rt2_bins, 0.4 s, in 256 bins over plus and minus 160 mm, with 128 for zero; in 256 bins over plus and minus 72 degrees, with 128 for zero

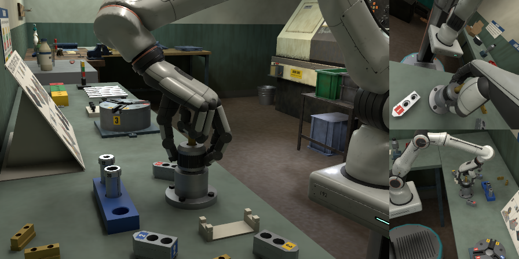R 515 -134 99, 1 1 -100, -77 64 0, 49, tips 21 30 176, 34 100 178, 9 101 178, -15 61 79, -31 59 72. Camera 918 501 364, -52 -81 -27, -84 54 1

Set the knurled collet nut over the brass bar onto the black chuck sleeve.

0 128 127 127 128 128 130 156 125 111 131 129 141 130 128 138 130 128 128 128 128 128 128
